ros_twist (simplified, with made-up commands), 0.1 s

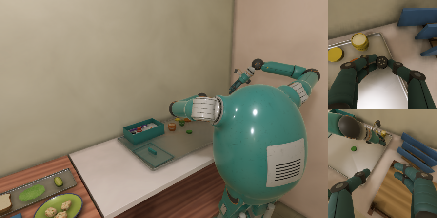R 476 -192 255, 41 49 -77, 76 -65 0, 53, tips 0 -36 145, 12 34 147, -12 35 147. L 655 8 44, 64 -5 -77, -6 -100 1, 21, tips 0 19 145, 12 -18 146, -12 -19 146. Base. Camera -783 638 689, 90 -24 -35, -28 -96 -6

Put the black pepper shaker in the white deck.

right_twist: {linear: {x: 0.000, y: 0.000, z: 0.000}, angular: {x: 0.00, y: 0.00, z: 0.00}}
right_gripper: {position: 0.053}
right_thumb: {thumb_x: 0.000, thumb_y: 0.000, thumb_z: 0.000}
right_index: {index_x: 0.000, index_y: 0.000, index_z: 0.000}
right_middle: {middle_x: 0.000, middle_y: 0.000, middle_z: 0.000}
left_twist: {linear: {x: -0.023, y: 0.108, z: 0.127}, angular: {x: 0.01, y: 0.01, z: 0.35}}
left_gripper: {position: 0.006}
left_thumb: {thumb_x: 0.000, thumb_y: 0.000, thumb_z: 0.000}
left_index: {index_x: 0.000, index_y: 0.000, index_z: 0.000}
left_middle: {middle_x: 0.000, middle_y: 0.000, middle_z: 0.000}
cmd_vel: {linear: {x: 0.000, y: 0.000}, angular: {z: 0.00}}
